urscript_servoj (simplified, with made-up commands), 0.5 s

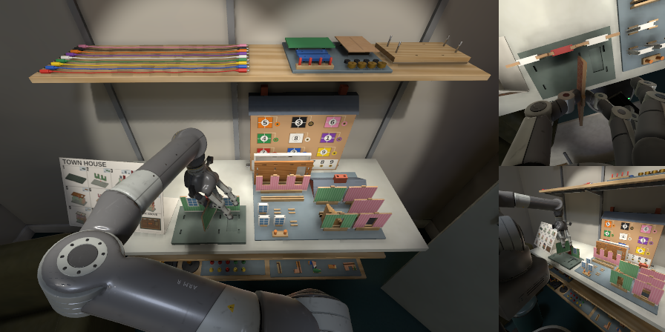R joints -69 72 -84 105 39 96 63, 560 122 187, -5 -8 -100, -57 -82 9, 0, tips 0 -12 175, 30 94 176, 0 10 177, -30 95 176. Torso joints 777. Base. Camera 18 133 890, 68 -21 -70, -30 -96 0
servoj([-1.1996, 1.2555, -1.4728, 1.8350, 0.6879, 1.6748, 1.0933])
rq_move(255)
set_thumb([0.000, -0.012, 0.175])
set_index([0.030, 0.094, 0.176])
set_middle([0.000, 0.010, 0.177])
set_ring([-0.030, 0.095, 0.176])
set_torso([0.777])
set_base([0.000, 0.000, 0.0000])

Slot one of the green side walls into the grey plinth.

servoj([-1.2481, 1.3369, -1.3994, 1.6258, 0.7455, 1.6661, 1.0913])
set_thumb([0.000, 0.008, 0.164])
set_middle([0.000, -0.024, 0.158])
set_ring([-0.030, 0.095, 0.177])
set_base([0.000, 0.000, -0.0003])
